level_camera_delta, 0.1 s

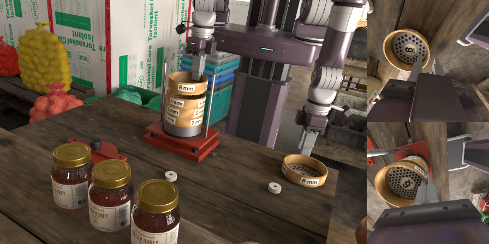R 68 261 910, 0 100 0, 52 0 85, 4. L 407 417 772, 0 100 0, 18 0 98, 28. Base. Camera 1241, 4 42 90, 100 -9 0

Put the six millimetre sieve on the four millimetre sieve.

R500502500500500500496 L500500500 B500500500
